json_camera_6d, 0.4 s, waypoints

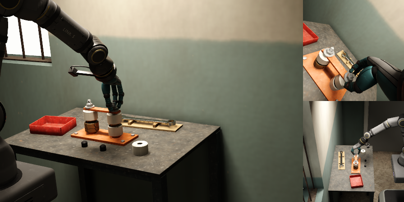R -112 15 1434, 6 96 28, 41 -28 87, 26, tips 13 20 105, 20 58 105, 6 59 105. Base. Camera 1319, -6 -96 -28
{"arm": {"position": [-0.112, 0.015, 1.434], "rotation": [-0.911, -0.059, 0.407, 0.407, -0.277, 0.871], "gripper": 0.026, "thumb": [0.013, 0.020, 0.105], "index": [0.020, 0.058, 0.105], "middle": [0.006, 0.059, 0.105]}, "base": [0.000, 0.000, 0.000]}

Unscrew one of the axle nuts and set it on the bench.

{"arm": {"position": [-0.113, 0.014, 1.436], "rotation": [-0.567, -0.199, 0.799, 0.821, -0.211, 0.530], "gripper": 0.026, "thumb": [0.013, 0.020, 0.105], "index": [0.020, 0.058, 0.105], "middle": [0.006, 0.059, 0.105]}, "base": [0.000, 0.000, 0.000]}
